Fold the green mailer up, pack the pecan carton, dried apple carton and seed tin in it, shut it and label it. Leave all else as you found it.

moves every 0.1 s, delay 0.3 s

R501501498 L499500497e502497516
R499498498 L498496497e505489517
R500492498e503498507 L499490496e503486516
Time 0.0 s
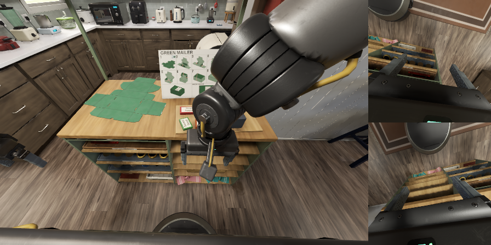C548 R516588290500600500400500503110e566478286 L361606295501600500400501502110e348516234 E502546

R500484498e503490507 L500483496e502481515
R500477498e505484506 L499476496e502476515
R499474498e506482505 L499473496e503473515
R499476498e505484506 L499475497e503474516
R499480498e503486508 L499479497e502477517
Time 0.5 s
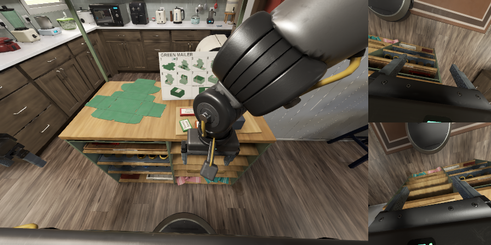C548 R517587290500600500400500502110e567479286 L361605295501600500400501502110e349516234 E502546

R500482498e502487509 L499482496e501479517
R500480498e502485508 L498480496e502477516
R499481497e502486509 L499480496e501478517
R499486497e500489512 L499485496e500482518
hold
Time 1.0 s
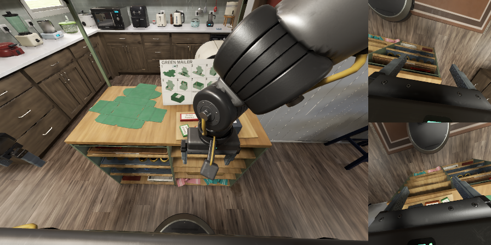C548 R517586290500600500400500502110e568479285 L361604295501600500400501502110e349515233 E502546

hold
hold
hold
hold
R505500502500520500492
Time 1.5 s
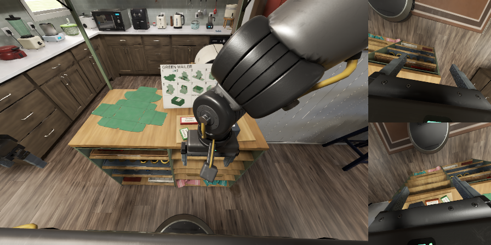C548 R516588289500600500400500502110e567478286 L361606295501600500400501502110e349515233 E502546

R509500508500540500483e514507508
R511501511500548500500e515507508
R511501510501549500487e514507508
R511500509501549500500e514508509
R511500509500549500492e514508508 L499499496
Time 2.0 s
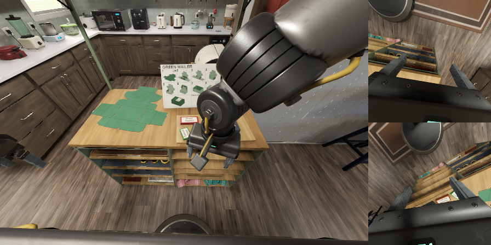C548 R519588292500600500408500539093e569479287 L361605295501600500400501502110e349515233 E502546

R511501510500549500500e513509508
R511501510500549500491e513509509
R511502510500548500500e512510510
R511503510501548500492e511511510
R511505509501549500500e510512510
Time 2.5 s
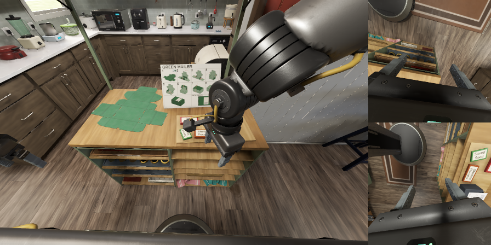C547 R525588299500600500474500597069e576479287 L361605295501600500400501502110e349515233 E502546

R510505509500549500492e509512511
R511506510500549500500e508513512
R511508510500549500491e508514513
R511509510500549500500e507515514
R511510510500548500492e507515513
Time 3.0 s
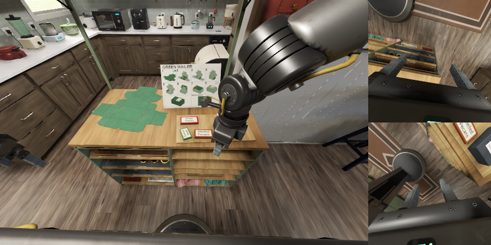C547 R531590305500600499560500580051e581482289 L361605295501600500400501502110e349515233 E502546

R511511510500548499500
R510512510500549499491
R510513510501549500500
R511515509501548500492
R511515510500548500500e512527519
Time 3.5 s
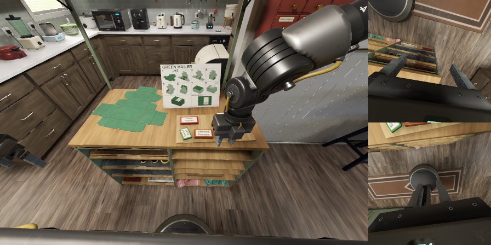C548 R537595311500600499600500502027e586487292 L361605295501600500400501502110e349515233 E502546

R511515510500549500492
R511516510500549500500
R511516510500549500492
R510515510500548500500
R510514509500545499500e504518511
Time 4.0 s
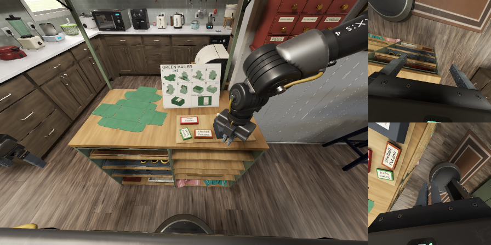C548 R543603317500600499563500423008e593496298 L361605295501600500400501502110e349515233 E502546

R506509505500528500500e499511507
R502504500500511500500e498507505
Re497506505
hold
hold
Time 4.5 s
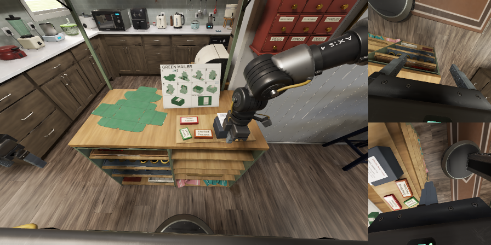C548 R548609322499600499498499400000e597503302 L361605295501600500400501502110e348515233 E502546

hold
R499501497
R499501496
hold
hold
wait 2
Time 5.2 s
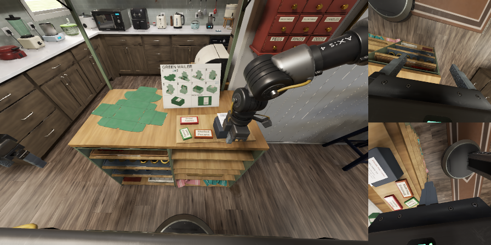C548 R547609322499600499498499400000e597503302 L361605295501600500400501502110e349515233 E502546

L500501497501500500500
L501504498502500499500
L503507499503501498500
L506509501504501497500
L509511503505501496500e494519513
L513513506506502495500e491528512
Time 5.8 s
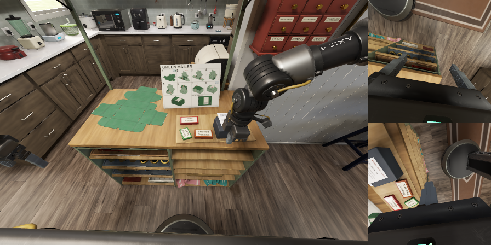C548 R547609322499600499498499400000e597503302 L362607295502600502400502503110e348516233 E502546

L517516508507503495500e490533513
L521517512508504494500e490540515
L526517516509505493500e489550516
L532517520511505492500e491559519
L539515525512506491500e492564523
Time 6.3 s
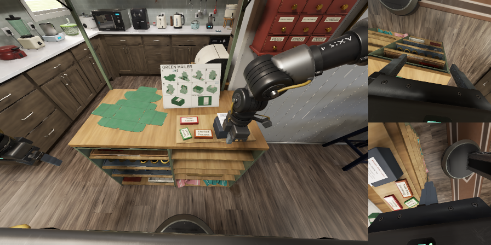C547 R547609322499600499498499400000e597504302 L370614301511599512401510507110e345526231 E502546

L547511529513507491500
L553507533514508491500e501576537
L562501535515510490500
L570496534514513490500e516572555
L572496524510515491500e521558558
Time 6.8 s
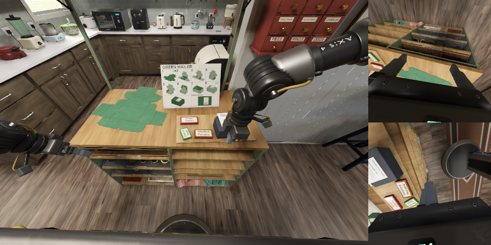C547 R547609322499600499498499400000e597503302 L391620316529591529405523521110e342545237 E502546

L569497514506518493500e524540559
L565499504503520494500e526527557
L561498498501521496500e527513557
L558497494501522499500e530503559
L554496492501523501500e532497558
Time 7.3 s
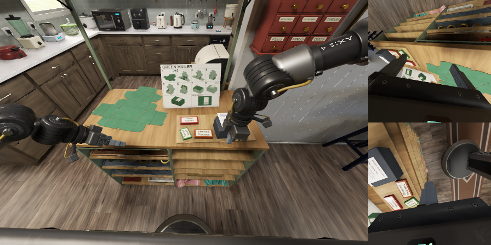C548 R547609322500600499498499400000e597503302 L427619330551579533420531550110e347571258 E502546

L549495490502524503500e535491556
L544494489502523505500e535481553
L537495487502522507500e536475549
L529496488503521509500e536469544
L522496488504520511500e537464540
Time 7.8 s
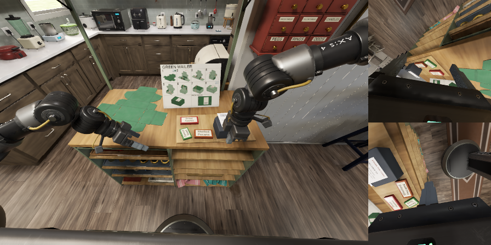C548 R547609322500600499498499400000e597503302 L456617327560580510447529580110e360572284 E502546

L514497490504519512500e535462535
L508497492504517513500e534461528
L502498495504515513500e534462522
L496497497504513514500e533460517
L492496499504511514500e532462513
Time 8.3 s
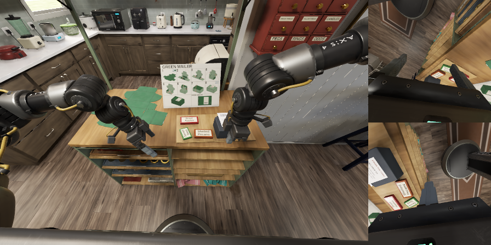C548 R547609322500600499498499400000e597503302 L468615322547588496473518595110e377553304 E502546

L490495501504509514500e530465510
L488495502503508513500e528468507
L487495503503507512500e524471504
L487494503503505510500e522476502
L488494503503503509500e518480501
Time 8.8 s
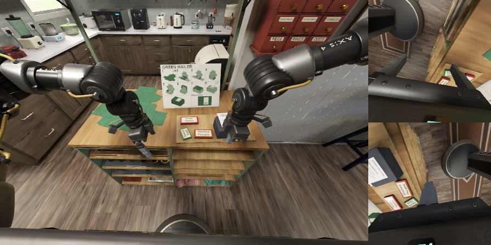C548 R547609322499600499498499400000e597503302 L465613322519598495494506600110e391532311 E502546

L490495502503503507500e516485501
L492496501502502506500e513491502
L495497500501501504500e510495502
L497499500
hold
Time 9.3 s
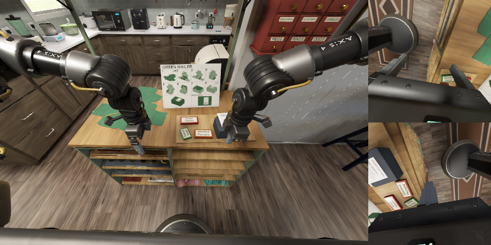C548 R547609322499600499498499400000e597503302 L459610324504600499501501600110e400517311 E502546

L500500498
hold
hold
hold
hold
L501501497
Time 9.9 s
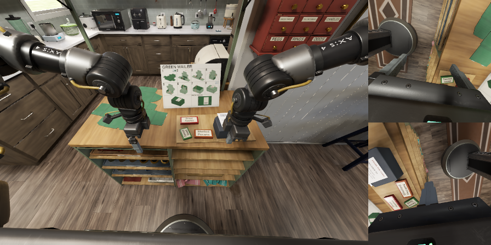C548 R547609322499600499498499400000e597503302 L457609325500600500502500600110e401515310 E502546

L501501496
L501501496
hold
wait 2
B500500502
B500500507
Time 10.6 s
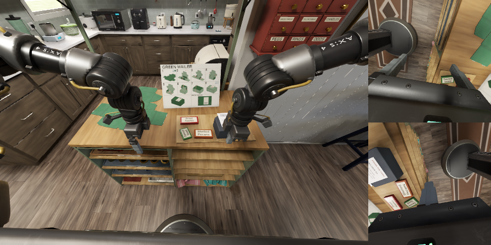C548 R547609322499600499498499400000e597503302 L458609324500600500502500600110e401515310 E502546

B500500516
B500500525
B500500533
L498501498 B500500540
R498500498 B500500547
B500500554
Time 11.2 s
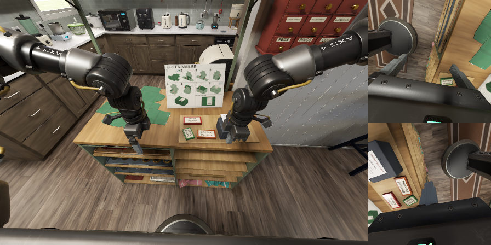C548 R547609322499600499498499400000e597503302 L457609324500600500502500600110e401515310 E502546

B500500560
B500500566
R498501499 B500500571
L499500497 B500500576
B499500581
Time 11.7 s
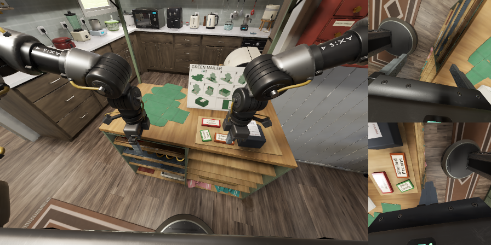C548 R547609322499600499498499400000e597503302 L457609324500600500502500600110e401515310 E502546

R494502500500499499500 B497501586
L485506500500499499500 B499501585
B500501586
B501501586
R495498496501500500500 B501501584
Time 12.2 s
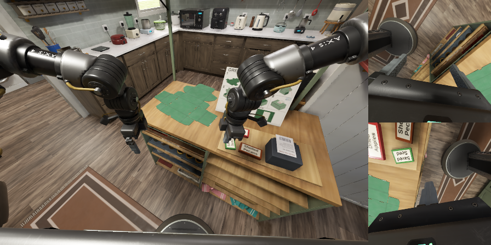C547 R540611323498600499498499400000e579504305 L450608325499600500502500600110e384517310 E502546

R505500496 B499501580
B499501578
B500501577
B501501573
B501501570
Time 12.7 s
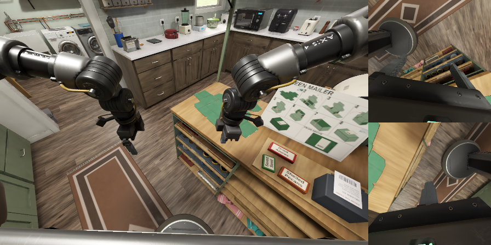C547 R540609323500600500499500400000e583503305 L450610325501600500501500600110e388518309 E502546

B500501564
B500501557
R502500497 B500501550
B499501543
L498502502 B499501535
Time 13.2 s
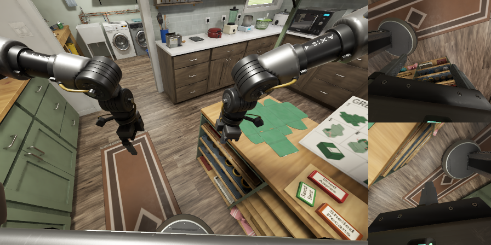C548 R539610322500600500499500400000e582503304 L449610324501600500501500600110e387518307 E502546

L497502500500501500500 B500501528
B500501520
R499500498500501500500 B499501511
L500500500 B501501504
B506501501
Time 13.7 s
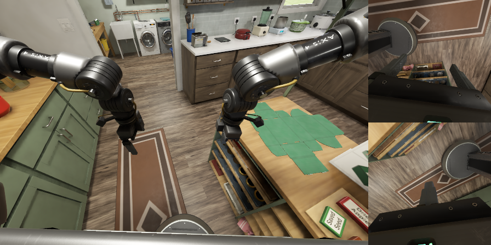C547 R539610322499600500499500400000e581503304 L449610324500600500502500600110e386518308 E502546

B514501498
B524501496
B533501492
R497501502 B540500489
L499502501 B547500488
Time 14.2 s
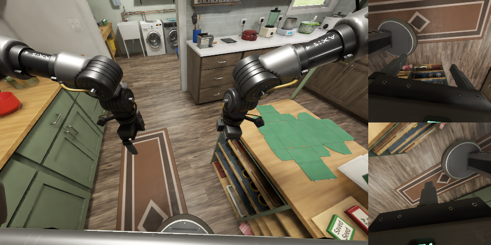C547 R539610322499600500498500400000e581503305 L449609325500600500502500600110e385518309 E502546

B553499489
B559499490
B563499491
B567498493
B568498493
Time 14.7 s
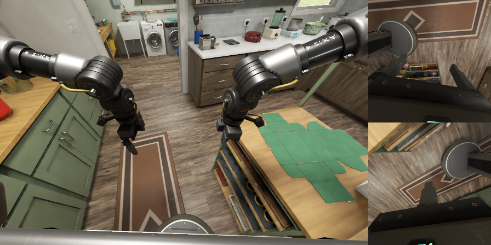C547 R539610322499600500498500400000e581503305 L449609325500600500502500600110e386518309 E502546

B567498496
B565498497
B563498498
B561498500
B555498501
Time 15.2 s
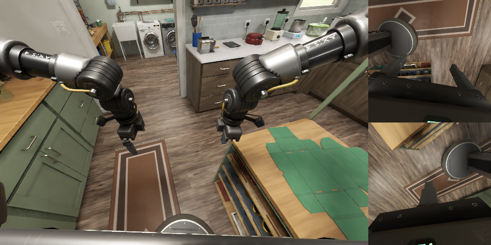C548 R539610322499600499498499400000e581503304 L449610324500600500502500600110e386518308 E502546

B551498502
B545499504
B538499504
B528499503
B519499501
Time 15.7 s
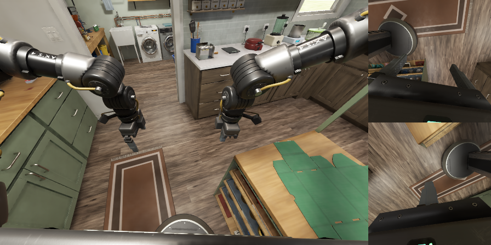C547 R539610327499600500498500400000e580504311 L449609329500600500502500600110e387519315 E502546

B509499502
B503499499
B501499493
B503499484
B505499475
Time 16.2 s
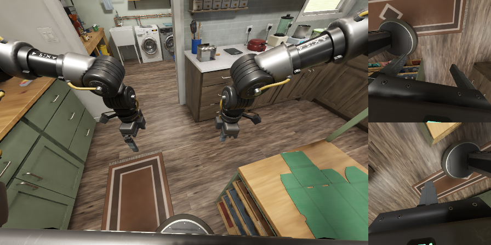C547 R539609327499600500498500400000e580504311 L449609330500600500502500600110e387519315 E502546

R501501501 L501501502 B506499468
B507498461
B509498455
B510498449
B511498443
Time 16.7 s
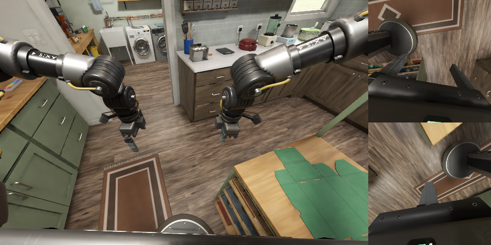C547 R539609327499600500498500400000e581504311 L449609330500600500502500600110e387519315 E502546

B512498437
R501501501 B514498433
B514498427
R515499490 L516494491 B515498425
B515497421
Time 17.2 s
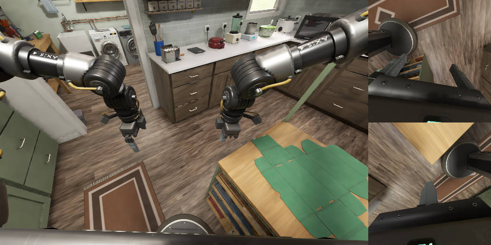C547 R539609327499600500498500400000e585504309 L450609329500600500502500600110e391518318 E502546

B515497420
B515497420
B516497420
B516497422
B516497422
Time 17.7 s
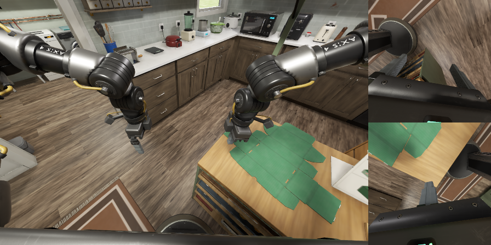C547 R547609322498600500498500400000e595504302 L458608325499600500502500600110e400515311 E502546

B515497425
B515497425
B514497429
B513497435
B511497440
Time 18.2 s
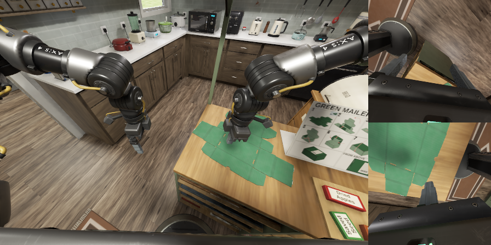C547 R548609322500600500498500400000e599503302 L459609325501600500502500600110e404515311 E502546

L496500496 B510497443
B509497446
B508497452
B507497457
B506497465
